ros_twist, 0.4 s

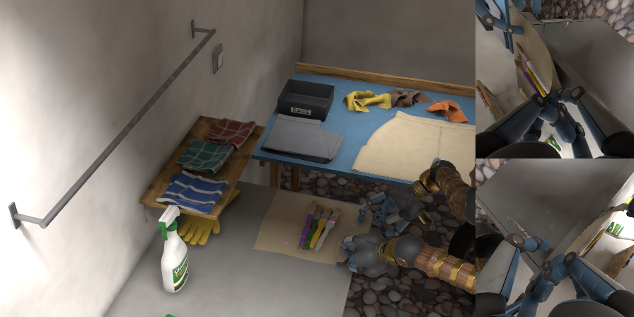R 339 -265 896, 66 40 -63, 69 0 72, 46, tips 0 -28 175, -26 0 109, 1 38 179, 16 0 140. L 374 -60 959, 54 -50 -68, -78 1 -63, 0, tips 0 1 172, -27 0 110, 0 -13 180, 15 0 140. Base. Camera 279 1205 2206, 27 -76 -59, -95 -32 -1

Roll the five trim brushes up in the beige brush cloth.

right_twist: {linear: {x: -0.008, y: 0.000, z: -0.001}, angular: {x: 0.01, y: 0.01, z: 0.00}}
right_gripper: {position: 0.032}
right_thumb: {thumb_x: 0.000, thumb_y: 0.000, thumb_z: 0.000}
right_index: {index_x: 0.000, index_y: 0.000, index_z: 0.000}
right_middle: {middle_x: -0.011, middle_y: -0.006, middle_z: -0.003}
right_ring: {ring_x: 0.000, ring_y: 0.000, ring_z: 0.000}
left_twist: {linear: {x: 0.000, y: 0.000, z: 0.000}, angular: {x: 0.00, y: 0.00, z: 0.00}}
left_gripper: {position: 0.000}
left_thumb: {thumb_x: 0.000, thumb_y: 0.000, thumb_z: 0.000}
left_index: {index_x: 0.000, index_y: 0.000, index_z: 0.000}
left_middle: {middle_x: 0.000, middle_y: 0.000, middle_z: 0.000}
left_ring: {ring_x: 0.000, ring_y: 0.000, ring_z: 0.000}
cmd_vel: {linear: {x: 0.000, y: 0.000}, angular: {z: 0.000}}
